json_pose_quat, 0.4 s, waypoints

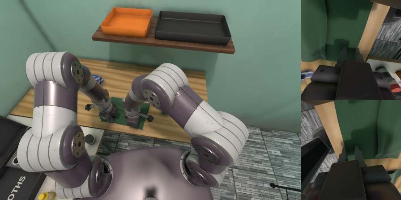R 318 46 773, 0 1 -100, 96 -26 0, 25. L 362 179 773, -1 0 -100, -96 26 1, 25. Base. Head -6 56. Camera 11 -7 1462, 55 -6 -83, -10 -100 0
{"right": {"position": [0.318, 0.046, 0.773], "rotation": [0.001, -0.795, -0.606, -0.003], "gripper": 0.025}, "left": {"position": [0.362, 0.179, 0.773], "rotation": [0.003, 0.607, -0.795, -0.002], "gripper": 0.025}, "base": [0.000, 0.000, 0.000], "head": [-0.099, 0.980]}

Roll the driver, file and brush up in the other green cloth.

{"right": {"position": [0.323, 0.043, 0.771], "rotation": [-0.001, -0.796, -0.606, -0.004], "gripper": 0.012}, "left": {"position": [0.367, 0.178, 0.772], "rotation": [0.004, 0.607, -0.795, -0.003], "gripper": 0.012}, "head": [-0.097, 0.979]}
